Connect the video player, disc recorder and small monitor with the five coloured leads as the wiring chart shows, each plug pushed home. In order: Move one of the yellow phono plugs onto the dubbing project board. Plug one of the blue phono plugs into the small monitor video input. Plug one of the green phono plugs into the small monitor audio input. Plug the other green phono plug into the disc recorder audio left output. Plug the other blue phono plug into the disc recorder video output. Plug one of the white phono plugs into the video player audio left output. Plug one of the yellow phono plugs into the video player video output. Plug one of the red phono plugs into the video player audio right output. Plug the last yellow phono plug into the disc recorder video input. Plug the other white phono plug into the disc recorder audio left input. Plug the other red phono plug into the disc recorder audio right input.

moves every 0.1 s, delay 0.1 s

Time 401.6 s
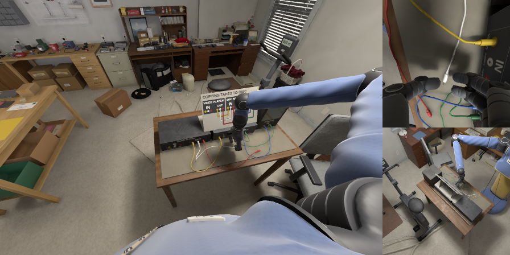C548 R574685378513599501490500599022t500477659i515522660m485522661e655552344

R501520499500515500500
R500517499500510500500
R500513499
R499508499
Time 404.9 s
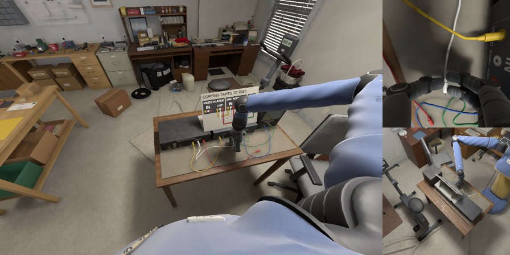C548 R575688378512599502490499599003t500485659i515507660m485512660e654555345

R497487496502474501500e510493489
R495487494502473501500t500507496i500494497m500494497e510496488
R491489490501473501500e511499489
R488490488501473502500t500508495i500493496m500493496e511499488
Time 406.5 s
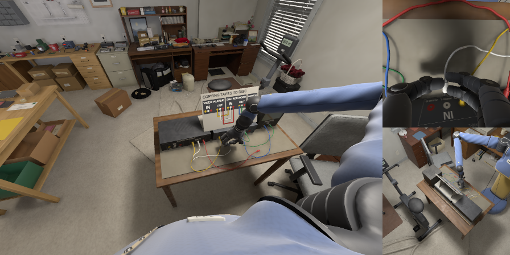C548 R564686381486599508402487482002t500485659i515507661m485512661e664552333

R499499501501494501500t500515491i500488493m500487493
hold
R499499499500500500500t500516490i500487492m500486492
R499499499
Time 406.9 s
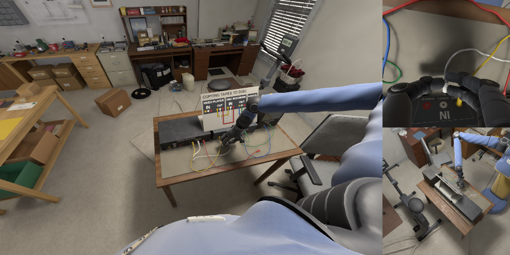C548 R563686382484598507404486475001t500486660i515507661m485512661e664552333

Rt500517489i500486492m500485492
hold
R499498502501502500500
R497498507502505501500t500518488i500485491m500484491
R496499510502505501500
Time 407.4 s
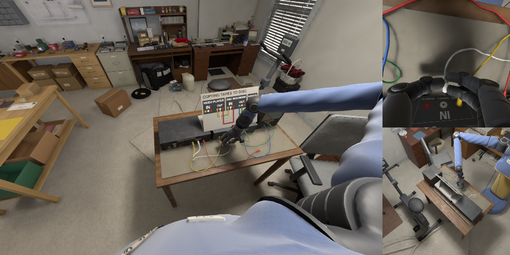C548 R563686382484598507404486476001t500486660i515507661m485512661e664552333

R496499511501502500500
R497498509e494499506
R498498506e497497504
R498499505
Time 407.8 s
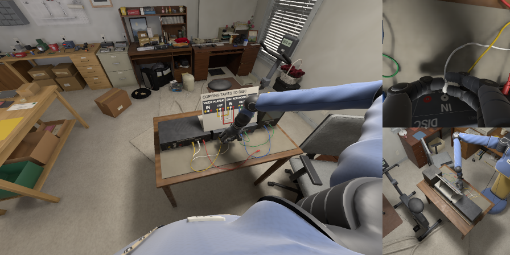C548 R562686387484598509403486480001t500486660i515507661m485512661e662553335

R498499505
R498498504
hold
hold
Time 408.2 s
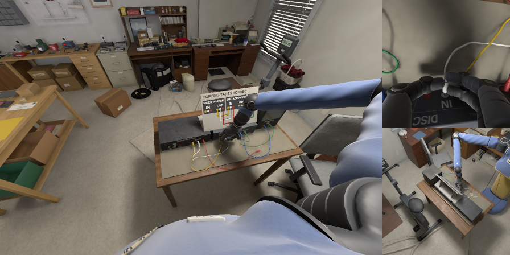C548 R561686389484598509403486480001t500486660i515506661m485512661e661552337

hold
R499498503
R498498506
R497499508
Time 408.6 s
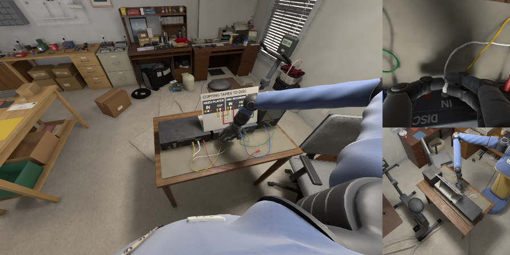C548 R561686390484598509403486479001t500486660i515506661m485512661e661552337

R497499508
R498498508
R498498508
hold
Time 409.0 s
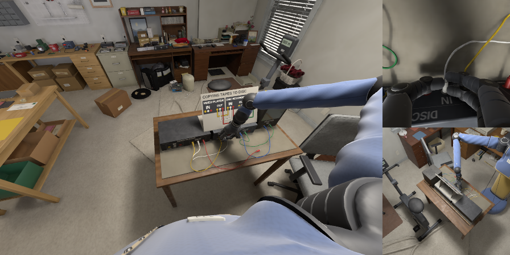C548 R561686392484598509403486479001t500486660i515506661m485512661e660552339

hold
R499498502
R499498500
hold
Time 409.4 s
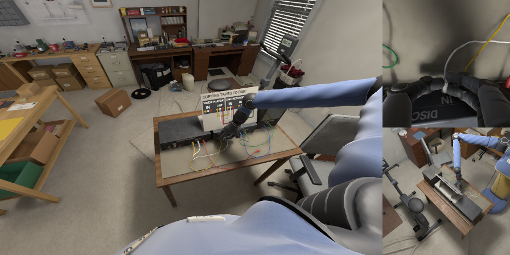C548 R561686392484598509403486479001t500486660i515506661m485512661e660552339

hold
R499498500t500516490i500488492m500486492
Rt500506495i500499495m500496495
Rt500495500i500511499m500506498
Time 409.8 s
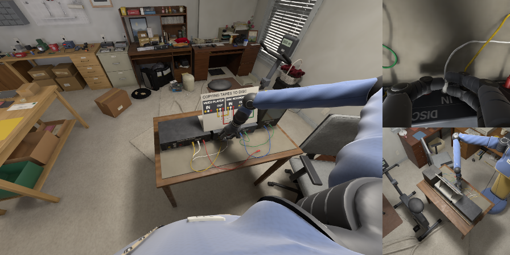C548 R561686392484598509403486479001t500485660i515506661m485512661e660552338

Rt500492499i500511499m500510499
Rt500490500i500514500m500510500
Rt500494500i500508501m500509501
Rt500498500m500506501
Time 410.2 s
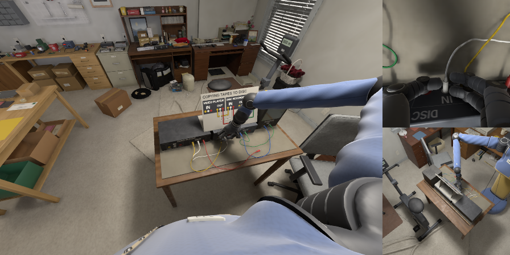C548 R561686392484598510403486480017t500478659i515518660m485519660e660552338

Ri500501500
Rt500501500
R499498498
R499497498
R500495497
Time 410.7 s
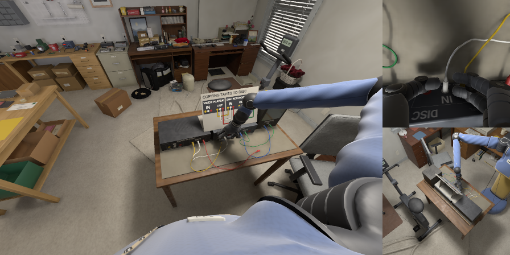C548 R561686392484598510403486480024t500477659i515522660m485524660e660552338

R501491495500501499500m500498500
R504486492500503499500m500497500
R509484487500509499500
R515483480500516499500
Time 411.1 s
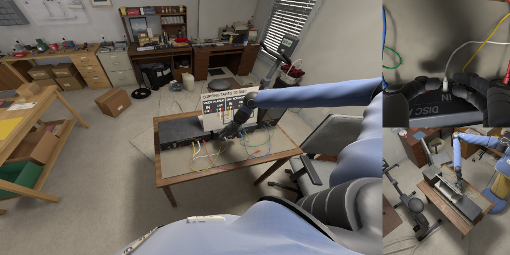C548 R562683390485598510403487482023t500477659i515522660m485523660e662551336

R522484476500521498500
R527486475500524497500
R531490477499526496500
R537494481499527496500e516495477
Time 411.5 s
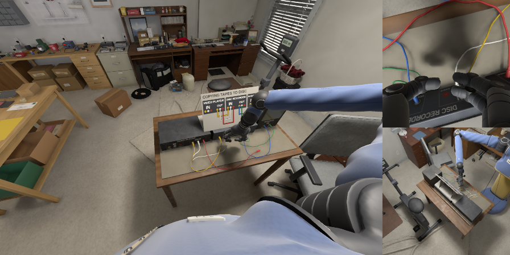C548 R572676381491599514401489512022t500477659i515522660m485522660e670550325

R542498485498528497500
R546499487498527497500
R547501488498527497500
R545503488498527497500
